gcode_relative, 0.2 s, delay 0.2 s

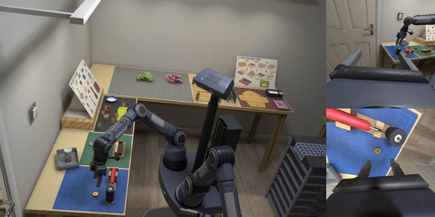R 566 68 120, 12 9 -99, -17 98 7, 57. L 254 475 257, 88 -47 -7, -48 -88 -4, 110. Base. Camera 637 1183 1285, -27 -81 -53, -96 24 12

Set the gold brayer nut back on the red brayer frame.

T1 G91 G1 X0.0 Y-0.5 Z-20.3 A-1.8 B2.7 C-4.8 S56.2
